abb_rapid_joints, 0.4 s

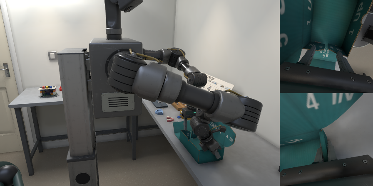R joints 72 16 -110 101 -62 -55 -13, 528 -106 33, 54 1 -84, 4 -100 1, 10. L joints 86 12 -111 96 -68 -7 85, 487 98 81, 1 0 -100, -100 -2 -1, 64. Torso joints 810. Base. Camera 0 -820 624, 18 93 -32, 98 -19 0
T_ROB_R: MoveAbsJ [71.8,16.1,-109.7,101.3,-62.1,-54.5,-12.6], vmax, fine, tool0;
T_ROB_R: g_MoveTo 9.6;
T_ROB_L: MoveAbsJ [85.6,12.1,-111.4,96.2,-68.0,-7.4,84.7], vmax, fine, tool0;
T_ROB_L: g_MoveTo 63.5;
Set_torso [810.0];
Set_base [0.0,0.0,0.0];

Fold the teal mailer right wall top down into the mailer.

T_ROB_R: MoveAbsJ [70.1,15.5,-111.1,98.4,-59.0,-55.7,-15.6], vmax, fine, tool0;
T_ROB_R: g_MoveTo 13.2;
T_ROB_L: MoveAbsJ [85.1,11.9,-111.7,94.9,-67.7,-6.9,83.8], vmax, fine, tool0;
T_ROB_L: g_MoveTo 64.0;
Set_torso [807.9];
